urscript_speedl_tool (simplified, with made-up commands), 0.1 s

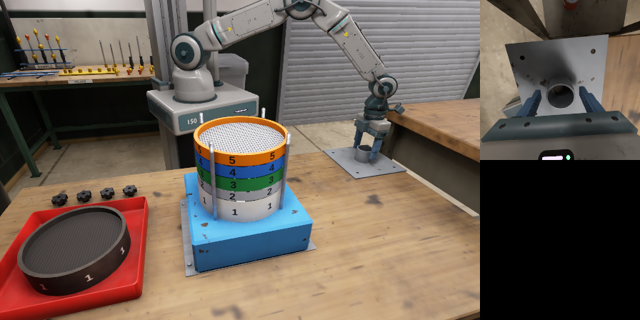R 441 418 803, -1 100 -1, 25 -1 -97, 76. Base. Camera 461, 0 50 87, 100 -1 0

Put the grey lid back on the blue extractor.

speedl(in_tool([0.003, -0.005, 0.036, 0.00, 0.00, 0.00]), a=5)
rq_move(80)
set_base([0.000, 0.000, 0.00])
